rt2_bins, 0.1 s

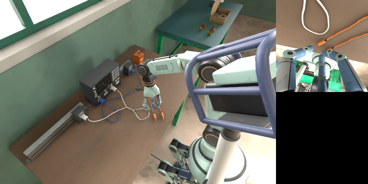R 325 13 78, -35 16 -92, -41 -91 0, 19, tips 0 -35 146, 7 4 146, -8 4 147. Base. Camera 92 557 885, 35 -55 -76, -84 -55 1

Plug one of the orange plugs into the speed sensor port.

0 124 128 123 130 130 114 222 128 128 128 128 128 128 128 128 128 128 128 128
